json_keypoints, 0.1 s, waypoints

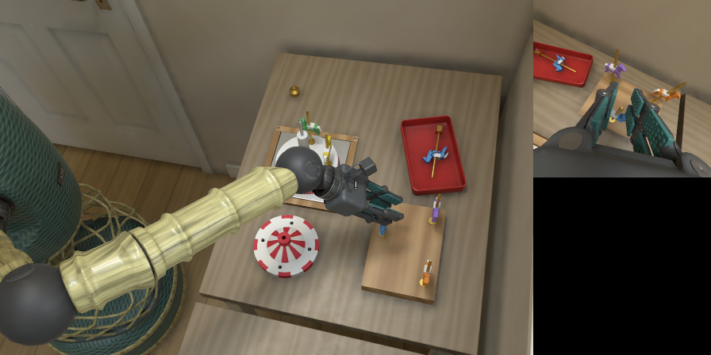R 967 -300 155, 70 -12 -71, -17 -98 0, 24. Camera 817 -785 1177, -7 51 -86, 98 -11 -15
{"arm": {"points": [883.0, -285.7, 239.7, 970.4, -278.6, 154.8, 962.7, -321.9, 154.7]}}

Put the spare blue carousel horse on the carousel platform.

{"arm": {"points": [882.8, -285.9, 239.7, 967.7, -290.3, 154.4, 964.1, -310.0, 154.2]}}
